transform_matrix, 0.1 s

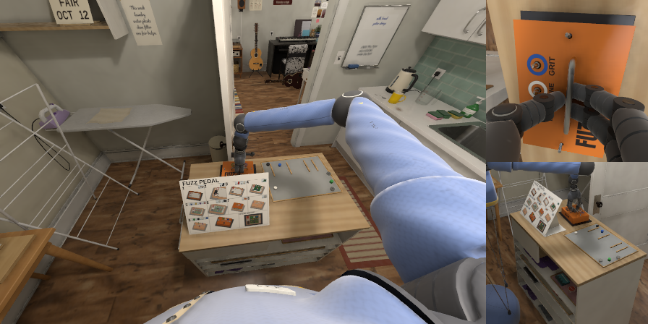R 822 -76 80, 14 4 -99, -98 11 -14, 1, tips 0 -14 176, 15 9 175, -15 10 176. Base. Camera 139 -16 868, 68 -9 -73, -13 -99 0
matrix: -0.100 -0.985 0.142 0.822 -0.994 0.106 0.039 -0.076 -0.054 -0.138 -0.989 0.080; gripper: 0.001; thumb: 0.000 -0.014 0.176; index: 0.015 0.009 0.175; middle: -0.015 0.010 0.176
base: 0.000 0.000 0.000

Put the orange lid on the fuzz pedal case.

matrix: -0.100 -0.985 0.140 0.821 -0.993 0.106 0.041 -0.076 -0.055 -0.135 -0.989 0.080; gripper: 0.025; thumb: 0.000 -0.022 0.176; index: 0.015 0.027 0.178; middle: -0.015 0.026 0.178
